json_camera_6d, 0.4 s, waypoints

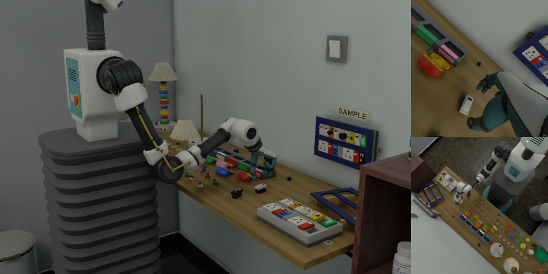R 214 144 1731, 0 96 28, 78 -18 60, 61, tips 15 9 125, 23 85 125, 6 85 125, -10 40 66, -22 39 60. Base. Camera 682, -1 -96 -27
{"arm": {"position": [0.214, 0.144, 1.731], "rotation": [-0.624, -0.219, 0.751, 0.782, -0.177, 0.598], "gripper": 0.061, "thumb": [0.015, 0.009, 0.125], "index": [0.023, 0.085, 0.125], "middle": [0.006, 0.085, 0.125], "ring": [-0.010, 0.040, 0.066], "little": [-0.022, 0.039, 0.060]}, "base": [0.000, 0.000, 0.000]}

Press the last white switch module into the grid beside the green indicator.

{"arm": {"position": [0.212, 0.155, 1.740], "rotation": [-0.651, -0.199, 0.733, 0.759, -0.182, 0.625], "gripper": 0.061, "thumb": [0.015, 0.009, 0.125], "index": [0.024, 0.085, 0.126], "middle": [0.007, 0.086, 0.125], "ring": [-0.010, 0.040, 0.066], "little": [-0.021, 0.039, 0.060]}, "base": [0.000, 0.000, 0.000]}
